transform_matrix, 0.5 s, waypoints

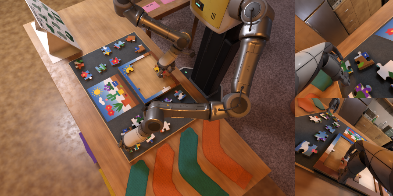R 396 66 892, 1 4 -100, 100 -3 0, 26, tips 15 22 122, 17 78 124, 7 49 68, -11 46 60. L 765 293 876, 0 0 -100, -99 14 0, 30, tips 14 -19 122, 16 -83 124, 7 -47 80, -11 -43 71. Base. Camera 883 606 1896, -27 -41 -87, -83 56 0
right matrix: 0.025 1.000 0.005 0.396 0.999 -0.025 0.043 0.066 0.043 0.004 -0.999 0.892; gripper: 0.026; thumb: 0.015 0.022 0.122; index: 0.017 0.078 0.124; middle: 0.007 0.049 0.068; ring: -0.011 0.046 0.060
left matrix: -0.142 -0.990 0.003 0.765 -0.990 0.142 -0.004 0.293 0.003 -0.004 -1.000 0.876; gripper: 0.030; thumb: 0.014 -0.019 0.122; index: 0.016 -0.083 0.124; middle: 0.007 -0.047 0.080; ring: -0.011 -0.043 0.071
base: 0.000 0.000 0.000

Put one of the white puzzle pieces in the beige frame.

right matrix: 0.024 1.000 0.005 0.397 0.999 -0.024 0.044 0.065 0.044 0.004 -0.999 0.888; gripper: 0.011; thumb: 0.016 0.034 0.119; index: 0.019 0.066 0.120; middle: 0.007 0.049 0.067
left matrix: -0.145 -0.989 0.006 0.765 -0.989 0.145 -0.003 0.293 0.002 -0.006 -1.000 0.872; thumb: 0.014 -0.018 0.122; index: 0.016 -0.082 0.124
